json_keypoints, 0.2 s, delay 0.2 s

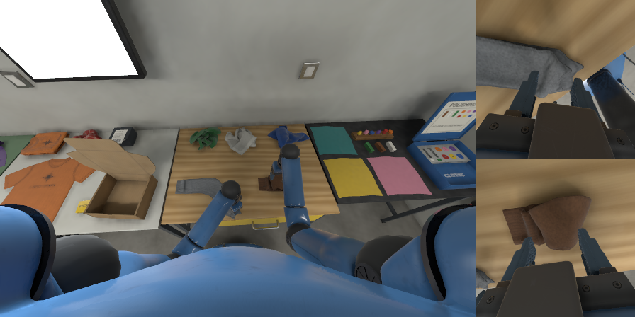R 493 -215 888, 1 -1 -100, 7 -100 1, 65. L 343 28 841, 0 0 -100, -78 -63 0, 50. Base. Head 0 56. Camera 101 0 1642, 56 0 -83, 0 -100 0
{"right": {"points": [491.6, -214.6, 1007.7, 490.1, -172.7, 887.4, 496.2, -257.8, 887.9]}, "left": {"points": [343.7, 27.7, 960.7, 315.7, 5.8, 840.8, 370.5, 49.8, 840.5]}, "base": [0.0, 0.0, 0.000], "head": [0.001, 0.977]}

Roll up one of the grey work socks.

{"right": {"points": [496.3, -243.8, 999.1, 492.0, -182.0, 887.8, 497.3, -265.9, 873.7]}, "left": {"points": [343.6, 27.5, 960.7, 315.6, 5.7, 840.8, 370.4, 49.7, 840.6]}, "base": [0.0, 0.1, 0.000]}
